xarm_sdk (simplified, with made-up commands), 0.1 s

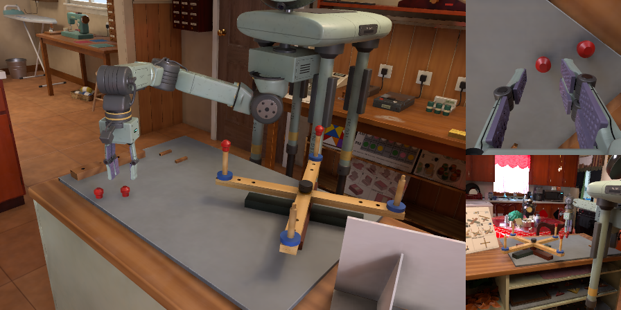R 769 -20 86, 0 0 -100, 59 -80 0, 43. Base. Camera 1207 828 556, -64 -65 -41, -72 69 4
arm.set_servo_cartesian([768.5, -20.5, 85.6, -180.0, 0.1, 36.4])
arm.set_gripper_position(307)
base.move(0.0, 0.0, 0.0)

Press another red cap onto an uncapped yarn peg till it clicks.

arm.set_servo_cartesian([768.5, -20.5, 62.6, -180.0, 0.1, 36.4])
base.move(0.1, 0.0, 0.0)
